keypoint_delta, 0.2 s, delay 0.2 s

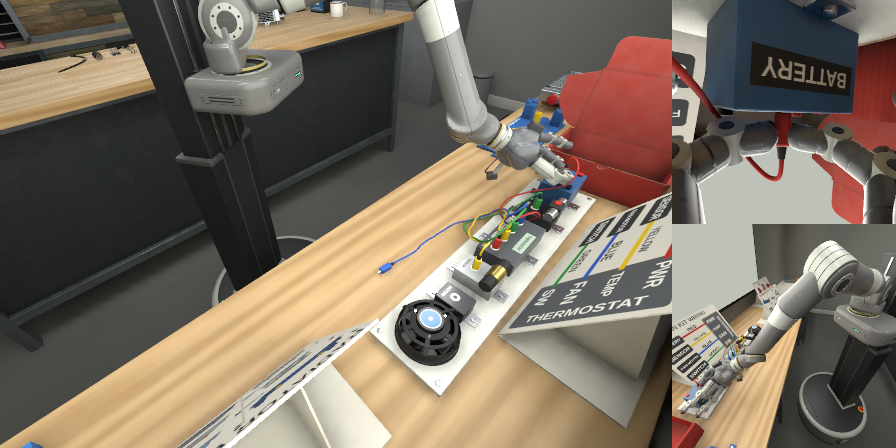R 538 443 654, 88 41 -23, 24 2 97, 6, tips 0 -17 157, 30 95 177, 0 13 159, -30 94 177. Base. Camera 1356, -4 67 74, 100 5 0

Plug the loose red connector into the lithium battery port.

R500498500501499506498499494t500512493i500500500m500479487r500500500 B500500500
